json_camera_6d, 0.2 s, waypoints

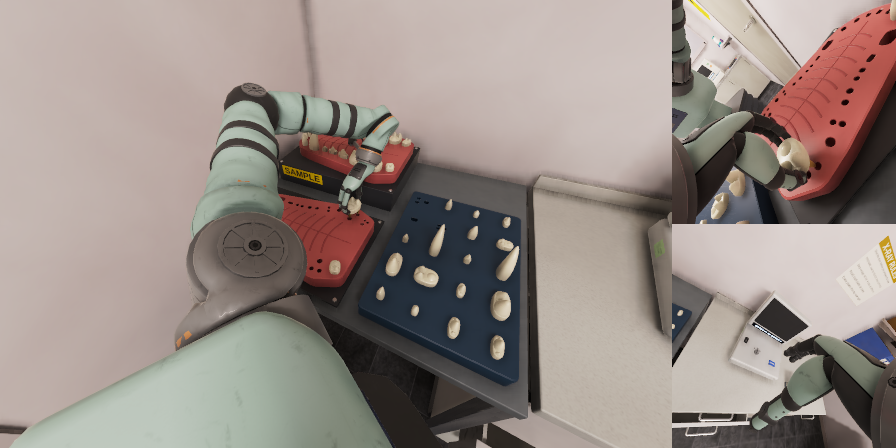R 433 -18 -45, 6 70 71, 85 -41 33, 81, tips 13 -10 103, 18 89 104, 3 90 105. L 43 -54 631, 5 70 72, 60 -60 54, 44, tips 12 -11 104, 21 -66 105, 5 -67 105. Base. Head 58 44. Camera 468, -5 -70 -71
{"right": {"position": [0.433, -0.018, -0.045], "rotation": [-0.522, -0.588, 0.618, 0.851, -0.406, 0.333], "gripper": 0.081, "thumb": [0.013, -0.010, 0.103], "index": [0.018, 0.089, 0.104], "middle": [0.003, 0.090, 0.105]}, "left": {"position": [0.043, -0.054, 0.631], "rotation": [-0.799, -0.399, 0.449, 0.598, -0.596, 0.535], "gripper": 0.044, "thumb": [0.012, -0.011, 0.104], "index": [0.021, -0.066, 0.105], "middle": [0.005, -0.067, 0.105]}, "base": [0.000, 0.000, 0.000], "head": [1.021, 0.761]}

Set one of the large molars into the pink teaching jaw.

{"right": {"position": [0.433, -0.018, -0.045], "rotation": [-0.522, -0.589, 0.617, 0.851, -0.406, 0.333], "gripper": 0.081, "thumb": [0.013, -0.010, 0.103], "index": [0.018, 0.089, 0.104], "middle": [0.003, 0.090, 0.105]}, "left": {"position": [0.043, -0.049, 0.636], "rotation": [-0.800, -0.397, 0.449, 0.597, -0.598, 0.535], "gripper": 0.029, "thumb": [0.015, -0.042, 0.097], "index": [0.019, -0.051, 0.103], "middle": [0.004, -0.052, 0.101]}, "base": [0.000, 0.000, 0.000], "head": [1.020, 0.761]}
